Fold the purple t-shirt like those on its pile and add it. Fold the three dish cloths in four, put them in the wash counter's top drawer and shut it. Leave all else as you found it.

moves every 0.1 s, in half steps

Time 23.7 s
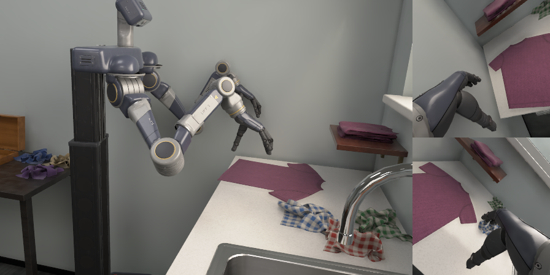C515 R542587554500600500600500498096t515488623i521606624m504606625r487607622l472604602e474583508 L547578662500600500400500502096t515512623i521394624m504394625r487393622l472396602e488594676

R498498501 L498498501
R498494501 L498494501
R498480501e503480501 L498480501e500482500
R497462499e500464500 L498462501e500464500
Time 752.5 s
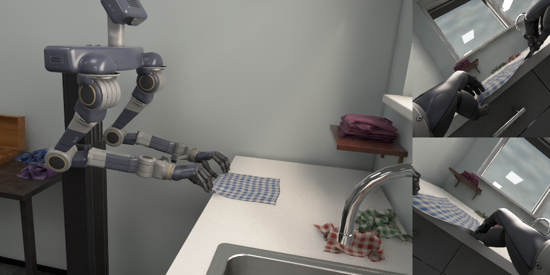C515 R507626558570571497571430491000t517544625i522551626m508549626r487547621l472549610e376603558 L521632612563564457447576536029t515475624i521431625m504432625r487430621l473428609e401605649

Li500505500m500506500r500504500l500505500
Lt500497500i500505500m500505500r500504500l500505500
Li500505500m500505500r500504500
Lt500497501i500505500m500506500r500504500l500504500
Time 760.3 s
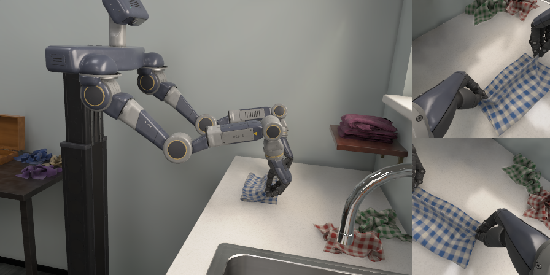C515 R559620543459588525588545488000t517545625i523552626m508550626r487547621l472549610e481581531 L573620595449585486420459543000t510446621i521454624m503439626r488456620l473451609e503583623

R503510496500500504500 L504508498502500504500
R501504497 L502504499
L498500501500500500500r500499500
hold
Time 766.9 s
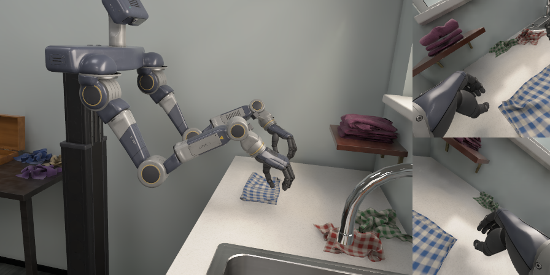C515 R564609529517598510598485485023t515528625i521565625m504566626r487566621l472568609e462602527 L583609605507596471413520545023t515472625i520434625m504434626r488434621l472432609e489599625

hold
R500498500
hold
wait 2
R496498502499498498500t500492500i500508500m500508500r500508500l500508500 L496498497t500494499i501504500m500506499r500505500l500505500
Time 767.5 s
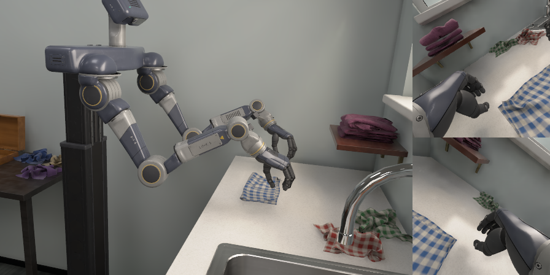C515 R564609529517598510598485485023t515528625i521566625m504566626r487566621l472568609e462601527 L583609605507596471413520545023t515472625i521434625m504435626r488434621l472432609e489599625

R495500504497494499500t500484500i500516500m500516500r500515500l500516500 L494498496502502499500
R495500507496488502500t500477500i500523500m500521500r500522500l499522499 L492498493504502500500t500494500i500505500m500505500r500505500l500505500
R492500511496482502500t500475500i500525500m500524500r501519501l500522496 L489498487507502501500i500505500m500504500r500505500l500504500
R490498516496476502500m500517500r500517500 L486500485509504500500t499497500i500505500m500504500r500505500l500504500
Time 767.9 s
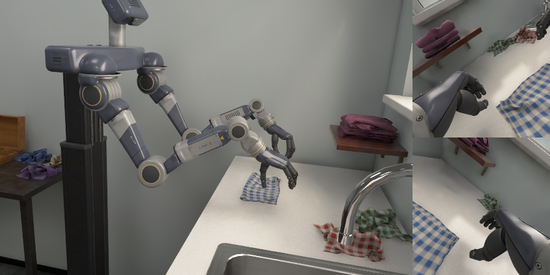C515 R563609531515598509599485496078t515501625i521594626m504593626r488591622l472595607e462601527 L581609603506597475414518547009t516465625i521441625m504442625r488441622l472439609e489599625

R490500520495472503500m500510499r500511499l501507497 L482502482511506499500t499495500i500505500m500505500r500505500l500504500
R492500524495468503500r500506499 L484502481511506499500t500495500i500505500m500505500r500505500l501504500
R491502527495466504500 L485504483511506499500t500495500i500505500m500505500r500505500l501504500
R491504527495468504500 L485506483512506501500t500495500i500505500m500504500r500504500l500504500
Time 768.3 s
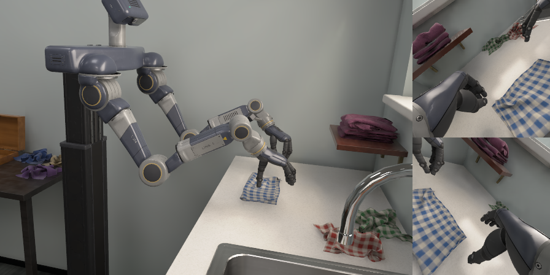C515 R561610537510599509597488521088t515496625i521598626m504598625r488599621l472599605e463600525 L578610599506598483416514552000t515460625i521447626m504448625r488447622l473444609e487600624

R491504527495468503500 L485506483512506501500t501490497i499506498m500503499l500503500
R491506527495466503500 L486506485511506499500t503477490i499513495m500506497l500502500
R492506529495466503500 L487508486511506499500t503473487i499515493m501507496
R491506531493468504500 L489510487512506501500t502483493i499511496m501505498
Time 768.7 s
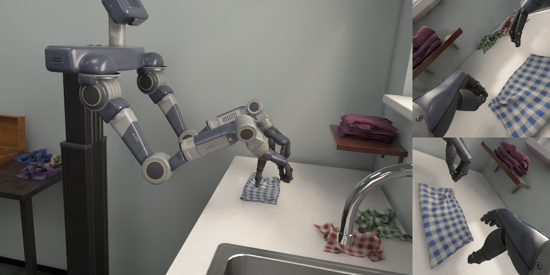C515 R559611543506600506589492545088t515496625i521598626m504599625r488599621l472599605e465598524 L576612596505600491418509557000t515452622i525449625m504450624r488449622l472447609e486601623

R492506533493468504500 L490512489512506501500t501494498i497505498m500502500
R493508532495468504500 L491512491511506499500t500503500i497501499m499500500
R493510532495466504500 L492512493511506499500i499502499
R493510532495466503500 L495512494512506501500
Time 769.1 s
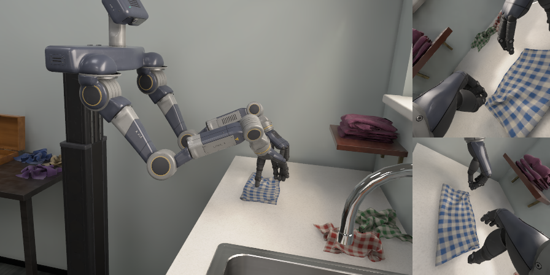C515 R558613550502600502575497566088t515496625i521598626m504599625r488599621l472599605e469595525 L574615594504600500421504561000t514455623i522448625m503450625r488449622l472447609e486601623

R493510532495468503500 L496514495512504501500i500502500
R493514535496468502500 L496516497509504500500
R493520535496468500500 L496518497
R493530535496468497500 L497522499502502499500
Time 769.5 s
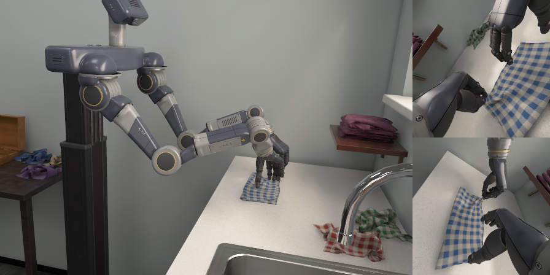C515 R557617557501600499556500583088t515496625i521598626m504599625r488599621l472599605e472592526 L574619594504600505422500563000t514456623i522448626m503450625r488449622l472447609e486601622

R494536534498468496500 L498526501
R497534530498474496500 L498526501
R498528523499480498500 L496522502
R496520515499486498500 L496514502t501493498i499505498m501502500r500504500l500504500
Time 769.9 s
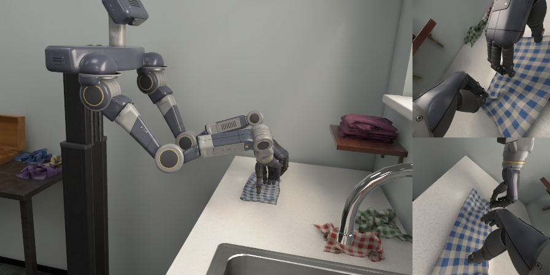C515 R557625563503600498540500592088t515496625i521598626m504599625r488599621l472599605e474590529 L574624594504600505423500564000t514456623i522448626m503450625r488449622l472447609e484603623

R496512511499492498500 L498506501t503479490i498513494m501506497
Lt506467481i497520490m501510495
Lt506467480i497520489m501510494
R497498499 Li497519490
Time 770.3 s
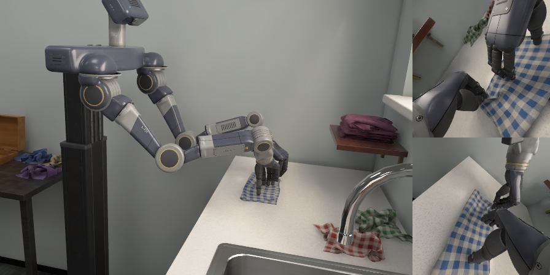C515 R557626564504600498538500592088t515496625i521598626m504599625r488599621l472599605e474590530 L574625594504600505423500564000t513450621i521450625m503450625r488453622l472451609e483603623

Lt507471482i498520489
Li498519490
hold
Li498519490
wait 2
R497502499 L500502500
R497504499500498500500 L499508498
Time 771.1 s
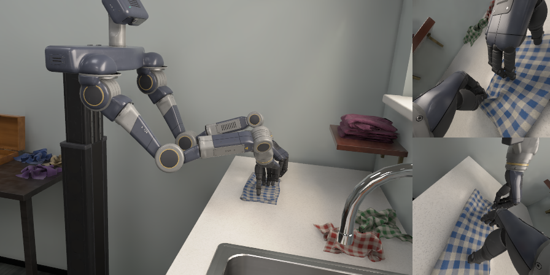C515 R557626564503600498538500592088t515496625i521598626m504599625r488599621l472599605e474590529 L574626594504600505423500564000t513449621i521450625m503449625r488453622l472451609e484603623

R496506500 L497510499500498500500
R496506502 L496510500
R496504502503500501500
R497500499
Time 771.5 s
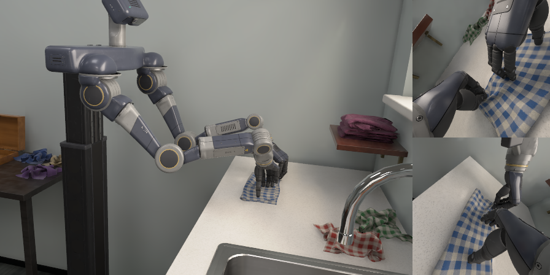C515 R557628564503600499537500593088t515496625i521598626m504599625r488599621l472599605e474591530 L574627594504600505422500563000t513449621i521450625m503449625r488453622l472451609e483603624

R497498499500500500500
hold
hold
L498500501
R497500499 L498502501
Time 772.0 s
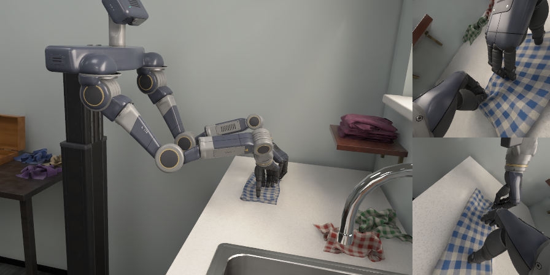C515 R557628564503600499537500593088t515496625i521598626m504599625r488599621l472599605e474591530 L574627594504600505422500563000t513449621i521450625m503449625r488453622l472451609e483603624

R497502499 L498504501
R498504501
R498504501 L498502501
R498504501
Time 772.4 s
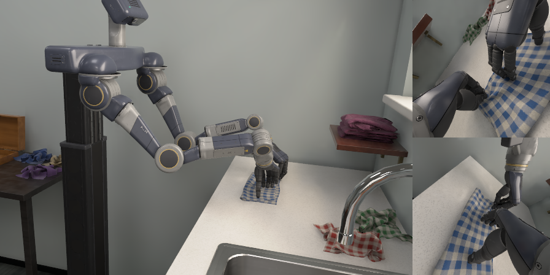C515 R557628564503600499537500593088t515495625i521598626m504598625r488599621l472599605e474591530 L574628594504600505422500563000t513449621i521451625m503449625r488453622l472451609e483604624

L498502501
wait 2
R497504499m500500501
Rt501500500 L498504501
Rt501500499i500500499
hold
Rm499500500
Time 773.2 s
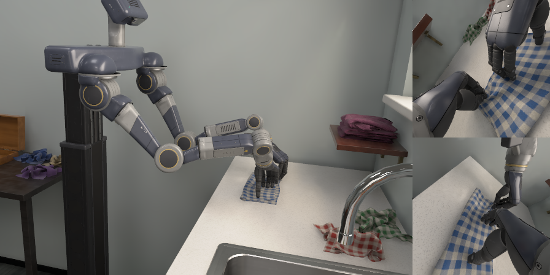C515 R557628564504600499537499593088t515495624i521598625m504598625r488599621l472599605e474591530 L574628594505600505422500563000t513449621i521451624m503449625r488453622l472451609e483604624

hold
hold
hold
Rt500500501i500500501 L498504505502494499500
L496504511502486499500
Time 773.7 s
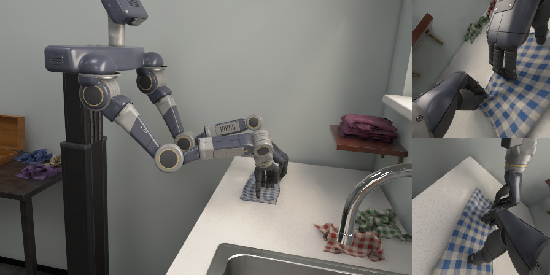C515 R557628564504600499537499593089t515495624i521598625m504598625r488599621l472599605e474591530 L574628595505600506420500560000t513449621i521451625m503449625r488453622l472451609e482604624

Rt500501501 L496504515501480502500
L497504517501476502500
L497504517500478500500
L498504514500482500500
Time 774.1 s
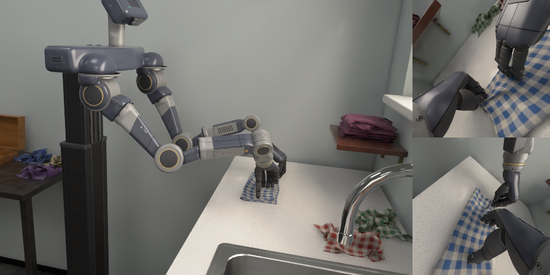C515 R557628564503600499537499593089t515495625i521598626m504600625r488599621l472599605e474591530 L574628598504600506412500547000t513449621i521451625m503449625r488453622l472451609e480605623

Rm500499501
Rm501499500r500498500l500498501 L498504505
Rt500505501i500498500m500498500r500495500l500496502 L497504504502498499500
Rt500510501i500495501m500497500
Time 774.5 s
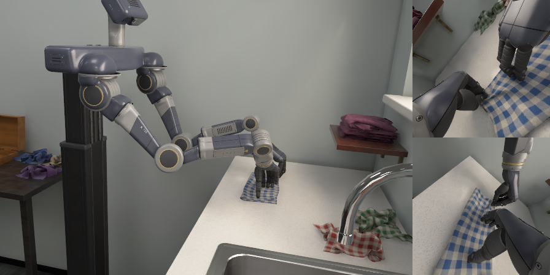C515 R557628564503600499537499593087t515497625i521598626m504600625r488595621l472596606e474591530 L574628598504600506410501544000t513449621i521451625m503449625r488453622l472451609e480605623

Rt500511501i500495501m500496500 L499504503
Rt500508501 L499504503501500502500
Rt500504500r500498500l500498501 L500498504
Rt500501500 L499488507
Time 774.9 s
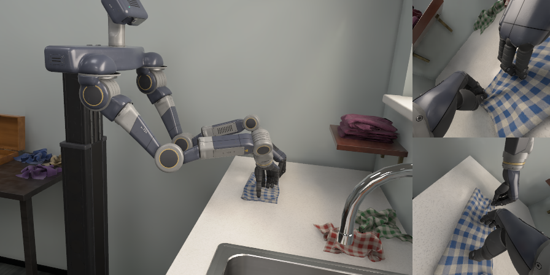C515 R557628564503600499537500593079t515502625i521595626m504596625r488593621l472594607e474590530 L574628599503600507410500544000t513449621i521451625m503449625r488453622l472451609e480605623

Rt500499500i500499500 L499468512500496500500
Rr500499500 L497448517
Rt500498499i500500499 L494444525498496501500
Ri500501499 L493448532498494501500
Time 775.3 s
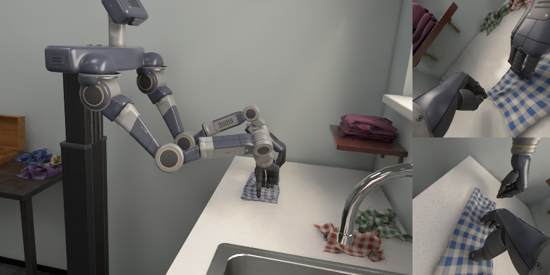C515 R557628564503600499537500593080t515501625i521595626m504596625r488592621l472593608e474590530 L574618603503600506409500541000t513449621i521451625m503449625r488453622l472451609e482604623

Rr500499500 L492452537497494499500
Ri500499500m500499500r500498500l500498501 L490456543496496497500t506475485i498517491m502510495r500496500l500496500
Rt500501500r500497500 L488460548494496496500t504483490i499512495m501507497
Ri500498500m500498500 L484462554495496498500t503491495i500507498m500505498
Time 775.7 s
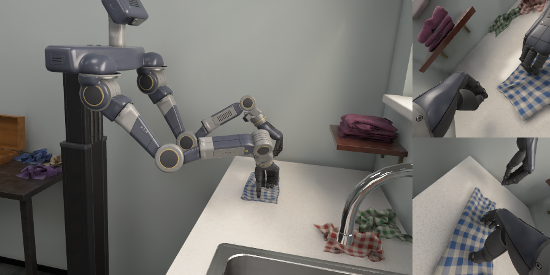C515 R557628564503600499537500593080t515500624i521595625m504596625r488590621l472591608e474591530 L572608613505600503407503538000t514449621i524451625m503449625r488450622l472447609e484603625

L481466561495496498500t501499498i499502500m500503499
Rl500499500 L479470566495494498500t499507501i498498501m500501500
Rr500499500 L478478569495494498500
L479484570496496497500
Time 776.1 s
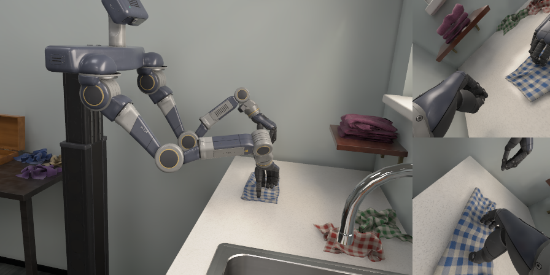C515 R557628564503600499537500593079t514500624i521594625m504595625r488588621l472590609e474591530 L567603628506600499406506534000t513453621i523449626m503450625r488449622l472447609e484604629

L482490558496498497500i500499500m500499500
L486494540497498499500i501499500
L491496522
hold
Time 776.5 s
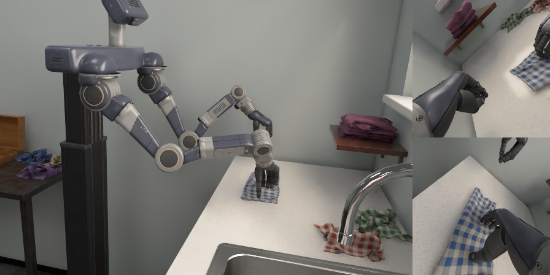C515 R557628564503600499537500593079t514500624i521594625m504595625r488588621l472590609e474591530 L565602635507600497406508533000t514453621i524449626m503450625r488449622l472447609e484604632

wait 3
Lt499503500
L499500498
Lm500499501
Lt499503501
hold
hold
Lt499501501m500501500
R496504500500502500500 Li499501500
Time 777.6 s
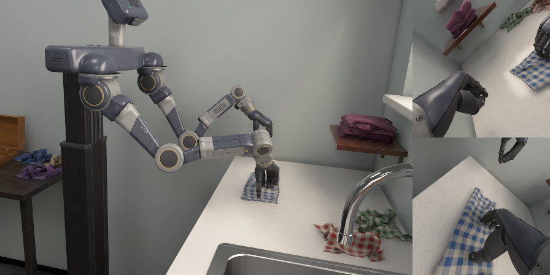C515 R557628564503600499537500593079t514500624i521594625m504595625r488588621l472590609e474591530 L565602635507600498406508533000t513455621i524448626m503449626r488449622l472447609e484604632

R496506502500504500500
R495506504500506500500 Lm500501499
R493506508498510501500i500499500
R493506512498514501500m500499500 Lt499500500
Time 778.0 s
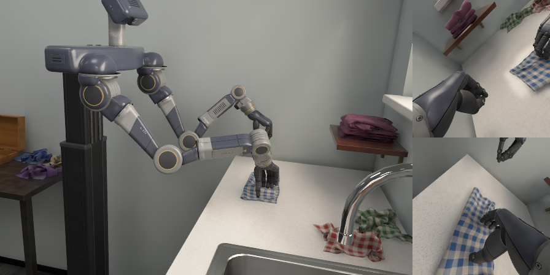C515 R557628565504600499542500591079t514499624i521593625m504594625r488588621l472590609e472592530 L565602635507600498406508533000t513455621i523448626m503449626r488449622l472447609e484604632

R492506515500518500500t501502500l500499501
R491506518501522502500r500499500 Li499502499
R491506522501524502500i500499500 Lm501501499
R489506523500526500500t502503500m500499500l500499500
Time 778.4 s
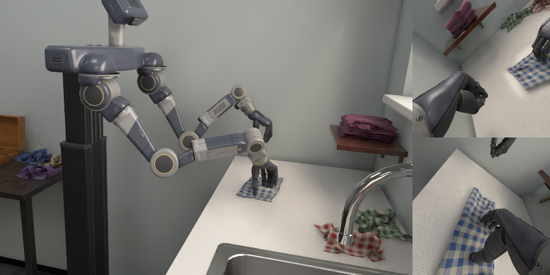C515 R556628568503600499556499583078t513500624i521592625m504593625r488588621l472589609e469596532 L565602635507600498406508533000t513455621i522449626m503449626r488449622l472447609e484604632

R489506523498526501500r500499500
R489508523498528501500t502503501r500498500l500499500
R489508523500528500500t501503501i500499501m500499501l500499500
R487508524500528500500m500498501
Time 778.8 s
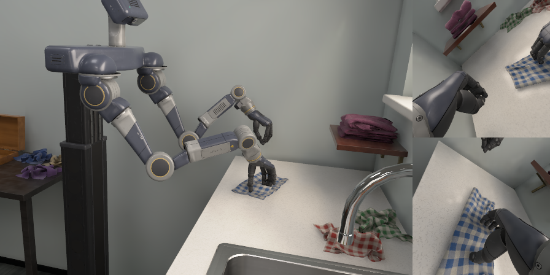C515 R554628573503600498571499570076t513501624i521591625m504592625r488586621l472588609e465600534 L565602635507600498406508533000t513455621i522449626m504449626r488449622l472447609e484604632

R487508524501528502500i500499500l500499500
R487508524501526502500m500499500
R489508523500526500500
R487508524500528500500
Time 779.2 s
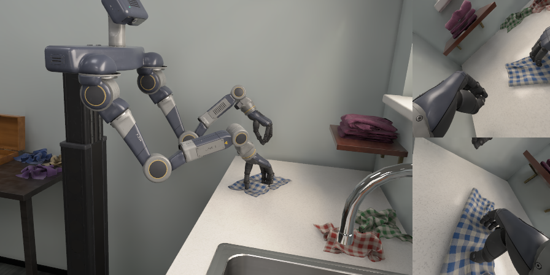C515 R553628578503600497584499554073t512502624i520590625m504590625r488586621l472587609e462602537 L565602635507600498406508533000t513455621i522449626m504449626r488449622l472447609e484604632

R486508522501528502500 Lm500501500
R486508522501528502500
R486508522500528500500
R486508522500528500500
